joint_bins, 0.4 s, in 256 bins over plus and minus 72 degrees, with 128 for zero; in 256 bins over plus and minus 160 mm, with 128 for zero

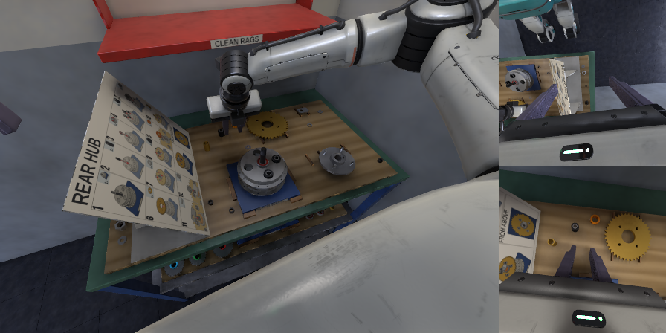R joints 103 32 -113 96 73 -66 -102, 589 -168 104, 44 -7 -90, -14 -99 1, 34. L joints 151 39 -120 96 136 -99 48, 386 212 382, 0 0 -100, 0 100 0, 128. Torso joints 338. Base. Head -24 52. Camera 139 -30 500, 57 -25 -79, -40 -92 0

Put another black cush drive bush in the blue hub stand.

116 114 130 96 125 141 112 76 128 128 128 128 128 128 128 255 128 128 128 128 128 128
